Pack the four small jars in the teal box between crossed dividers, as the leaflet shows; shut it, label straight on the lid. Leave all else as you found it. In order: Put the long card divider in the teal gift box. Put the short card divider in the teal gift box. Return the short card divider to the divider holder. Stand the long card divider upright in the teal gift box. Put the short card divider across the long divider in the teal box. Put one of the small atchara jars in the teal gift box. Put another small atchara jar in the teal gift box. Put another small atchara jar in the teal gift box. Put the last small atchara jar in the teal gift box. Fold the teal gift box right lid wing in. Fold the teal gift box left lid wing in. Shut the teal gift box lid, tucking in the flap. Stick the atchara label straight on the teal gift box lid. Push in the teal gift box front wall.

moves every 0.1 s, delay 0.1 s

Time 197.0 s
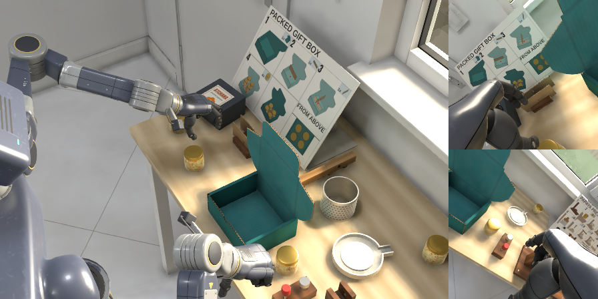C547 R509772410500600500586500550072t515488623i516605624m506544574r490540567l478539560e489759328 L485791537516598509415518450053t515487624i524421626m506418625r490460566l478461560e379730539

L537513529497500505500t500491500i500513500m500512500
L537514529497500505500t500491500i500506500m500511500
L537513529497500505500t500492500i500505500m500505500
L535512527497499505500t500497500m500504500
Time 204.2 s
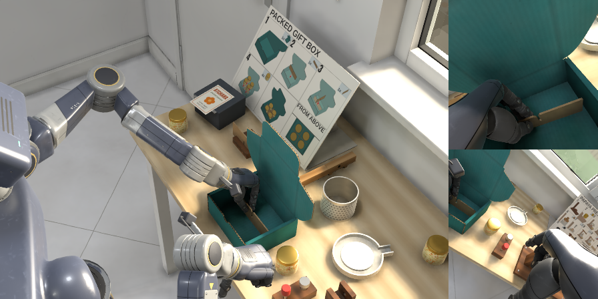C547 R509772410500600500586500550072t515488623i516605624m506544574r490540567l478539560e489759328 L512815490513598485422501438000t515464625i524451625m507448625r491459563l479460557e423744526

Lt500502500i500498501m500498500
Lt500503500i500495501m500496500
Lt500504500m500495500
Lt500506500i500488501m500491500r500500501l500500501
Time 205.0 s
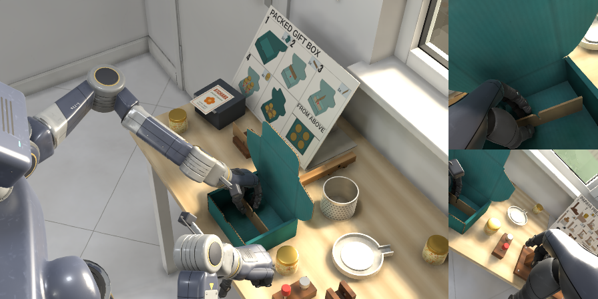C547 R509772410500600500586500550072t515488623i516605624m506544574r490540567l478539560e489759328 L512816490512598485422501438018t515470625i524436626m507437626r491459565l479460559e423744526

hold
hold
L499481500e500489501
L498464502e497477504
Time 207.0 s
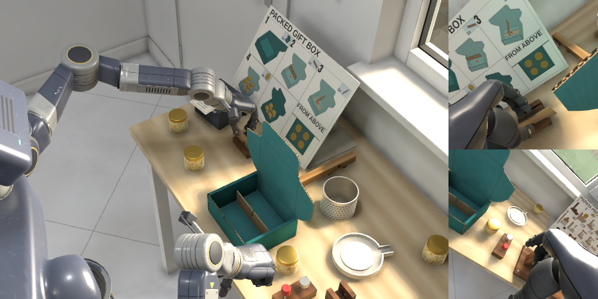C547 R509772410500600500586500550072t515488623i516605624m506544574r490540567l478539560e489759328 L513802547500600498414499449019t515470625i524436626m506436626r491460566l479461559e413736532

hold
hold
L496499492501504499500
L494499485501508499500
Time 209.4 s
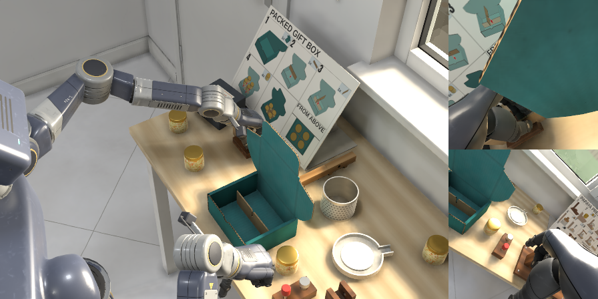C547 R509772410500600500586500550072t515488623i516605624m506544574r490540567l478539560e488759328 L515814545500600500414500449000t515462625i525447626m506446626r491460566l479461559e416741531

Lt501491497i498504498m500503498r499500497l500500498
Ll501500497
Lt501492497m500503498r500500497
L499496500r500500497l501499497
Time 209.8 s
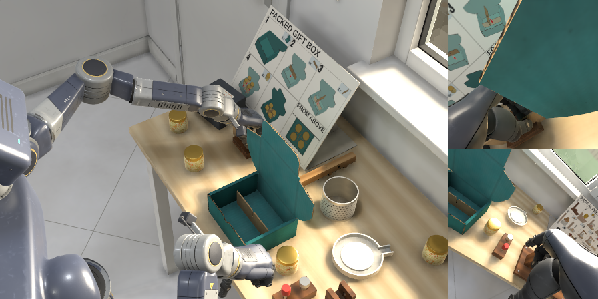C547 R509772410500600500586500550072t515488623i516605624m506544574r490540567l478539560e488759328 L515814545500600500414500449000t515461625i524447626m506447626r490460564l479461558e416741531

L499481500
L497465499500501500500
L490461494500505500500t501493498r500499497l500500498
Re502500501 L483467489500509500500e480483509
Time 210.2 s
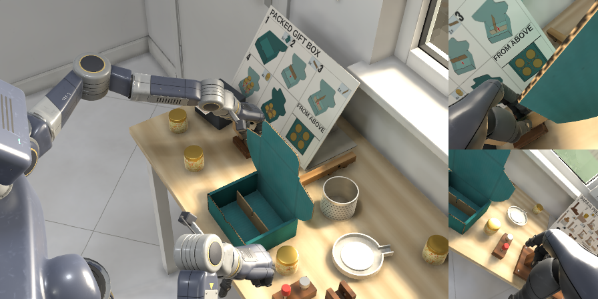C547 R509772410500600500586500550072t515488623i516605624m506544574r490540567l478539560e488759328 L515807545500600500414500450000t515461624i524447626m506447625r490460561l479460555e414738532

L476479486500514500500e475487510
L471488484499517500500r500499499l500499499
L469492483499518500500
L469494482500518500500
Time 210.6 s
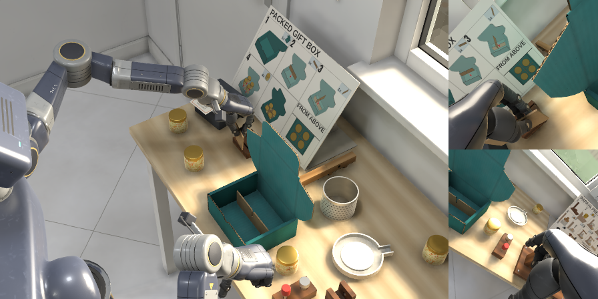C547 R509772410500600500586500550072t515488623i516605624m506544574r490540567l478539560e489759328 L504796539501600500405501470000t515461624i524447626m506447625r490459558l479460553e398732537

L469494481500518501500
L469494481499519501500e474503504
L472494481499519500500
L476495481499518500500
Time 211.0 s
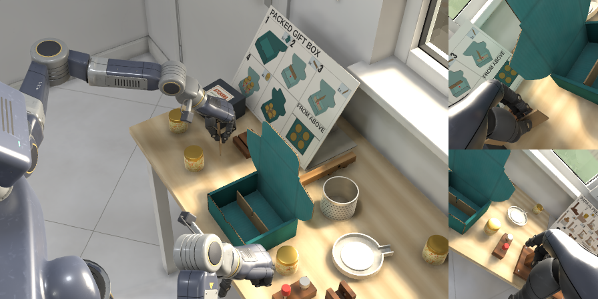C547 R509772410500600500586500550072t515488623i516605624m506544574r490540567l478539560e489759328 L491793531500600500400500498000t515461624i524447626m506447625r490459558l478459553e386734539

L484496479499518500500
L493497477500518500500
L502499475500518501500e513508499
L510499473500518501500e522507498
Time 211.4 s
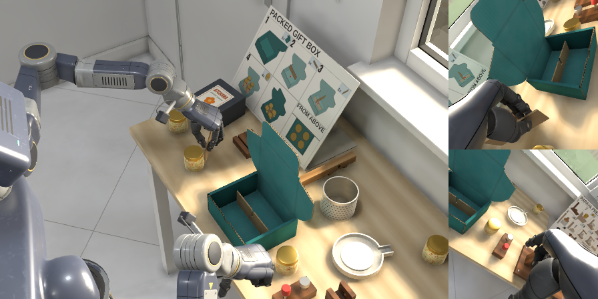C547 R509772410500600500586500550072t515488623i516605624m506544574r490540567l478539560e489759328 L485792523501600500402501522000t515461624i524447626m506447625r490459558l478459553e383737539

L514500472499518500500e527508497
L515500472499518500500e528508496
L515500472500518500500e528506495
L515499472500518500500
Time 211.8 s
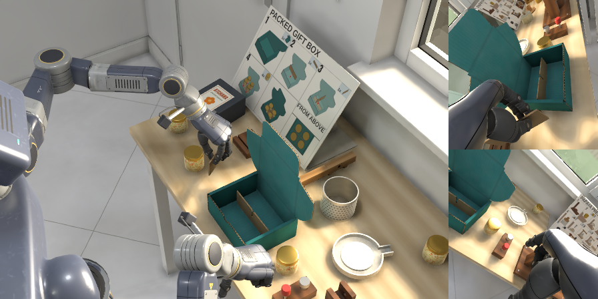C547 R509772410500600500586500550072t515488623i516605624m506544574r490540567l478539560e488759328 L491792511500600500412500548000t515461624i524447626m506447625r490459558l478459553e393740538

L515499472500518500500
L516500472500518499500
L517502470500518499500e533505487
L519504468500517500500e538504483
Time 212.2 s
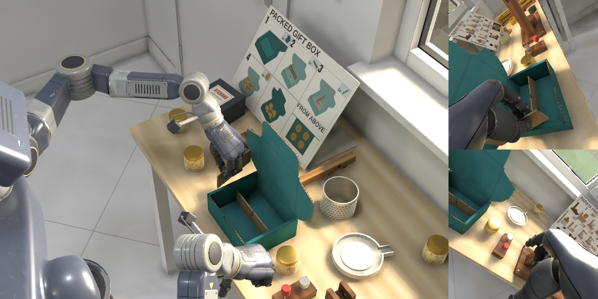C547 R509772410500600500586500550072t515488623i516605624m506544574r490540567l478539560e489759328 L498792499500600500428500570000t515461624i524447626m506447625r490459558l478459553e406743535

L523508464500515500500e542506478
L525511464500513500500e540507475
L516507477e525504483
L504502492500502499500e509502494
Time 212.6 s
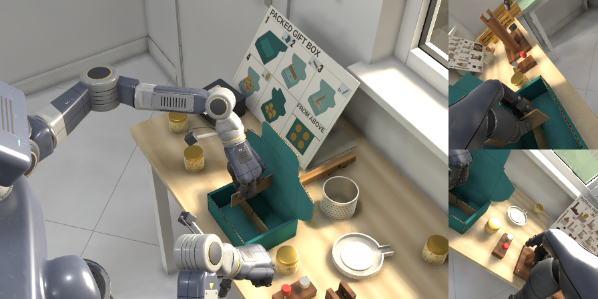C547 R509772410500600500587500550072t515488623i516605624m506544574r490540567l478539560e489759328 L508796484500600500447500585000t515461624i524447626m506447625r490459558l478459553e423745526

Le500500500
hold
hold
hold
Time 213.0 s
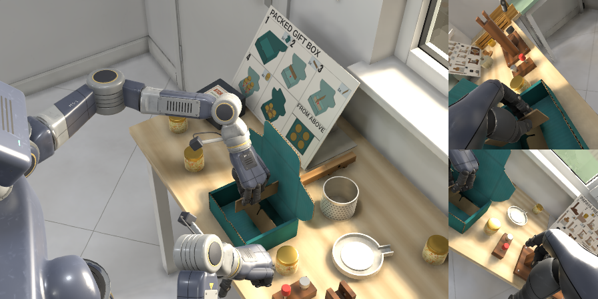C547 R509772410500600500586500550072t515488623i516605624m506544574r490540567l478539560e489759328 L510796482500600500449500586000t515461624i524447626m506447625r490459558l478459553e424745525

L498503499498500501500
L497507499497499501500
L496509499496499501500
L496509499496499501500
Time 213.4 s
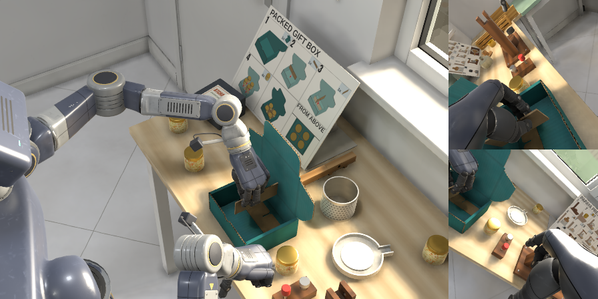C547 R509772410500600500586500550072t515488623i516605624m506544574r490540567l478539560e489759328 L509798481499600497448502585000t515461624i524447626m506447625r490459558l478459553e424747525

L497509500
L499509501
L499509500
L499510499
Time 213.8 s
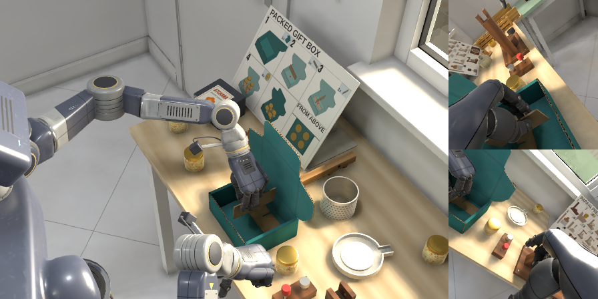C547 R509772410500600500586500550072t515488623i516605624m506544574r490540567l478539560e489759328 L509802481498600494447504585000t515461624i524447626m506447625r490459558l478459553e423750525

L499513500
L498516500
L498518500e502507497
L499518500
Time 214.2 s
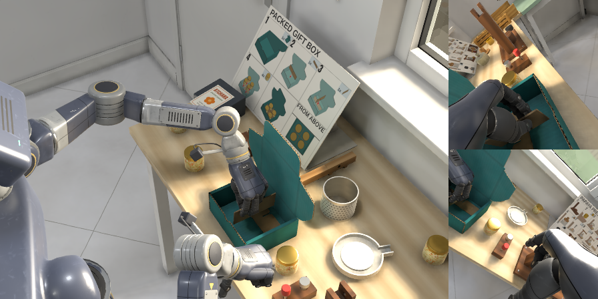C547 R509772410500600500586500550072t515488623i516605624m506544574r490540567l478539560e489759328 L509808481498600494447504585000t515461624i524447626m506447625r490459558l478459553e423754524

L499515500
L499511500t501495499i500503499m500502500r500499499
L499505500t500498500i500501500m500501500r500499500
Lt500501500i500499500m500499500r500501500
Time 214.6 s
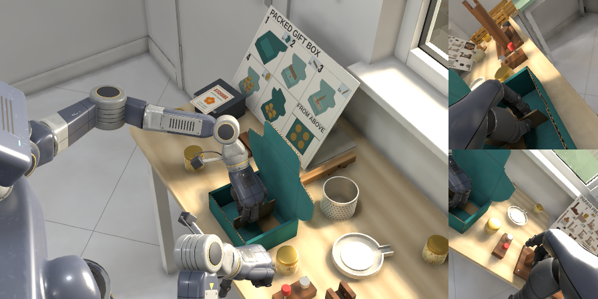C547 R509772410500600500586500550072t515488623i516605624m506544574r490540567l478539560e489759328 L509815481498600494447504585000t515461624i524447626m506447625r490458558l478459553e423757523

Lt500502500i500498500m500498500r500501500
Lt500503500i500496500m500496500
Lt500504500i499495500m500495500
Lt500506500i499492500m500493500r500500502l500500502
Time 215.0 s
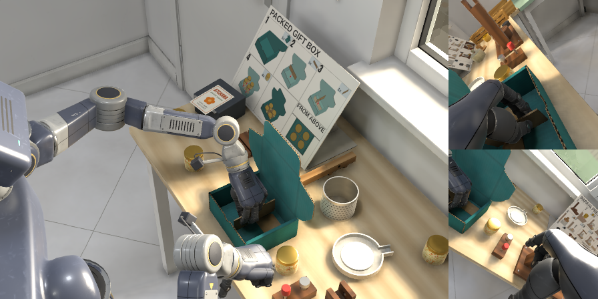C547 R509772410500600500586500550072t515488623i516605624m506544574r490540567l478539560e489759328 L509815481498600494447504585004t515463625i524445626m507444626r490459558l478459553e423757522

Ll500500503
Lr500501506l500501503
Li501499500l500500503
Lr500501504
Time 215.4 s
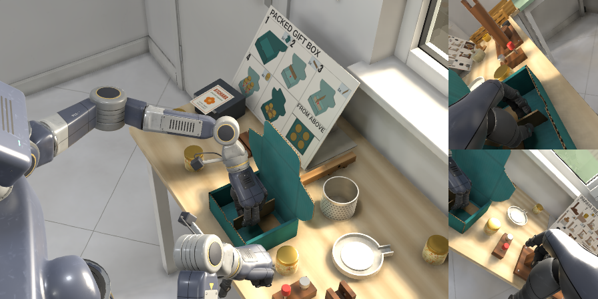C547 R509772410500600500586500550072t515488623i516605624m506544574r490540567l478539560e489759328 L509815481498600494447504585016t514469625i523437626m507438626r490459561l478460555e423757523

Ll500500502
Lr500500502
Ll501501502
Ll501501502
Ll500501501
L502499503503501499500
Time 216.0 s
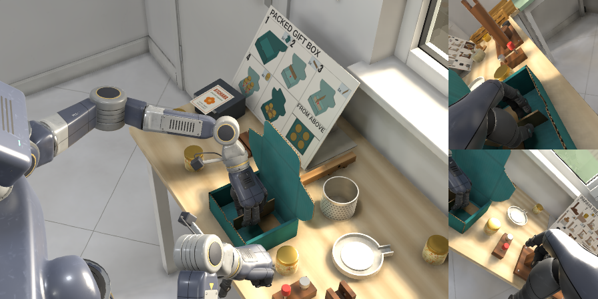C547 R509772410500600500586500550072t515488623i516605624m506544574r490540567l478539560e489759328 L509815481498600494447504585017t515469624i524437626m507437626r491460566l479461559e423757523

L505497505506501498500t500495500i500506500m500505500
L504497503505501498500i500507500m500506500l501500500
Lt500495500i500507500
Lt500495500i499508499m500506500
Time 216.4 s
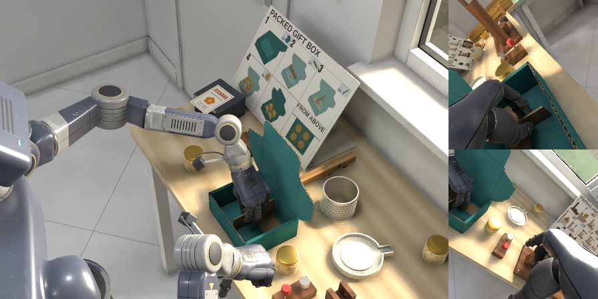C547 R509772410500600500586500550072t515488623i516605624m506544574r490540567l478539560e489759328 L511815483500600500449500586007t515465625i524443626m507443626r491460566l479461559e425755522

Lt500495500m500506500
Lt500495500m500506500
Lt501497499m500502499
Lt501493497i499503499m499502498r499500498l500500499
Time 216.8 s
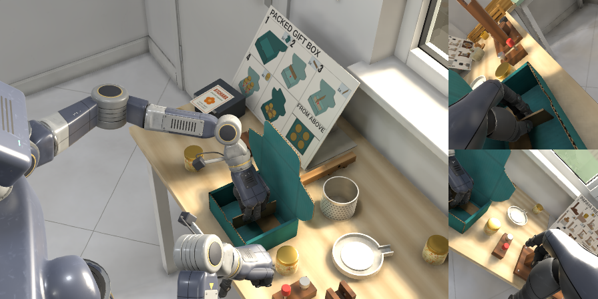C547 R509772410500600500586500550072t515488623i516605624m506544574r490540567l478539560e489759328 L511815483500600500449500586000t515463625i524448626m507447627r491460566l479461559e425755522

Lt501492496m499503497r500500497l500500497
Lt501490497i499505498m499505498
Lt501491498r500500497
Lt501492498r500500497l501499498
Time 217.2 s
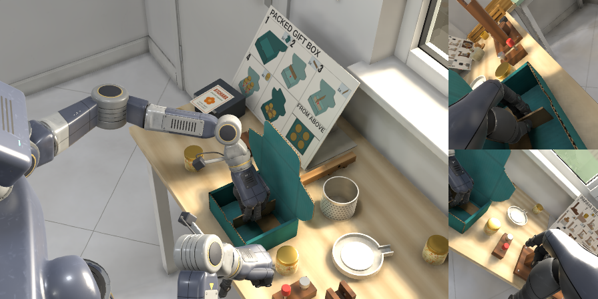C547 R509772410500600500586500550072t515488623i516605624m506544574r490540567l478539560e489759328 L511815483500600500449500586000t515462624i524448626m506447626r490460563l479461557e425755522

hold
L499497500m500504498r500500497l500499498
L498481499
L496464499r500499498l500500498e498480507
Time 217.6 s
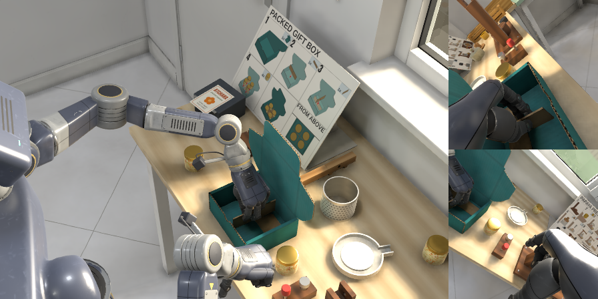C547 R509772410500600500586500550072t515488623i516605624m506544574r490540567l478539560e489759328 L511812482500600500449500586000t515462625i524448625m506447626r490460560l479460554e425754523

L493458501500499500500e497476509
L490460506500498501500e494479509
L484469520499494500500r499499499l500499499e481486515
L478479533500489500500e471491519
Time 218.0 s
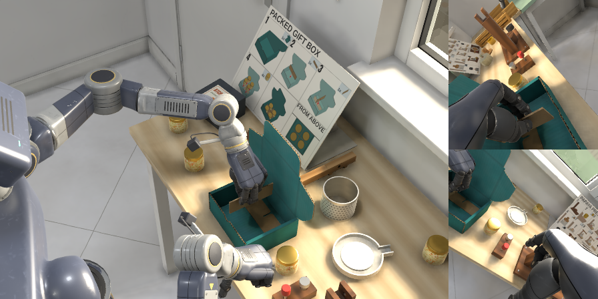C547 R509772409500600500586500550072t515488623i516605624m506544574r490540567l478539560e489759328 L508796484500600500447500584000t515462625i524448625m506447626r491459559l479460553e423746526

L478489534500485500500e468494518
L482494529500483500500e471495514
L485498524499482500500e474496511
L487499522500482500500e477493509
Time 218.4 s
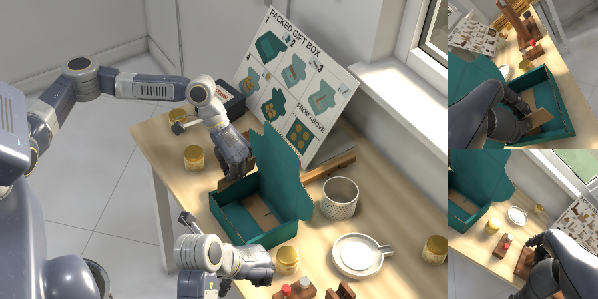C547 R509772410500600500586500550072t515488623i516605624m506544574r490540567l478539560e489759328 L499792498500600500428500570000t515462625i524448625m506447626r490459558l478459552e408743534

L488499521500483500500
L488499521500483500500
L487499521500482500500
L487499520500482500500
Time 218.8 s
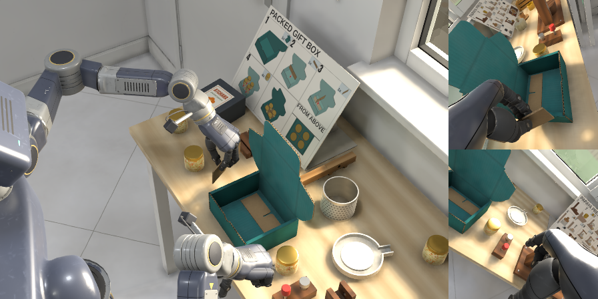C547 R509772410500600500586500550072t515488623i516605624m506544574r490540567l478539560e489759328 L494792508500600500412500548000t515462625i524448625m506447626r490459558l478459552e398740537

L487499520500482500500e481486504
L488499521500482500500e481485503
L488499521500482500500
L487499520501482500500
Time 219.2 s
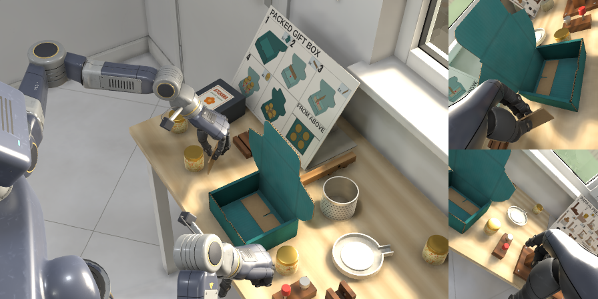C547 R509772410500600500586500550072t515488623i516605624m506544574r490540567l478539560e489759328 L488792518500600500402500519000t515462625i524448625m506447626r490459558l478459552e386734539

L487498520501482500500
L488498521500482500500
L490499521500482500500e492488499
L494500522500482500500e496488499
